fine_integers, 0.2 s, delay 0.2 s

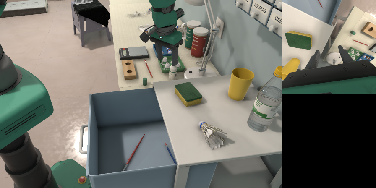R 505 -372 981, 16 -5 -99, 13 99 -3, 60. Camera -160 -747 1434, 62 46 -64, 60 -80 -1
50512,-37214,98088,1980,29748,-535,6025

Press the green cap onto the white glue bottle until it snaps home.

52453,-29428,92356,3424,28147,-766,6025
